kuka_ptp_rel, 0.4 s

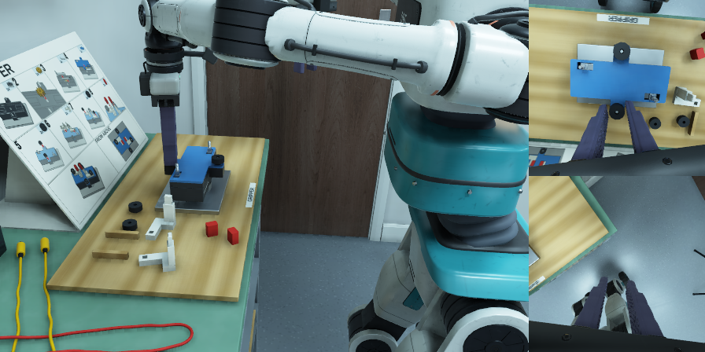R joints 117 76 -91 132 -68 104 100, 301 -302 209, 0 0 -100, -66 -75 0, 31. L joints 96 -2 -101 55 -79 84 -109, 543 -25 91, 1 0 -100, -27 96 -1, 30. Torso joints 372. Base. Camera 278 780 469, 9 -89 -45, -99 -11 3

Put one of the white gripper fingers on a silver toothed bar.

R: PTP_REL {A1 0.03, A2 0.02, A3 0.02, A4 0.06, A5 0.03, A6 0.01, A7 0.04}
L: PTP_REL {A1 0.97, A2 0.30, A3 0.53, A4 0.52, A5 0.43, A6 0.87, A7 -0.27}
L: GRIP(37.4)
